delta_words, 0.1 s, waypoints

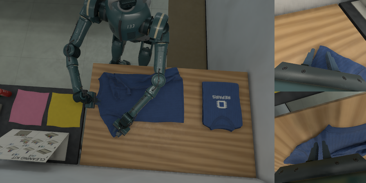R -296 1203 187, 38 93 -2, 6 0 100, 14. L -158 1201 -35, -42 78 -46, -75 -1 67, 38. Base. Camera 2018, -1 98 22, 100 1 0

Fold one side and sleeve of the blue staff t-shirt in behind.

R down 17 away 1 L down 22 near 3 B501500500
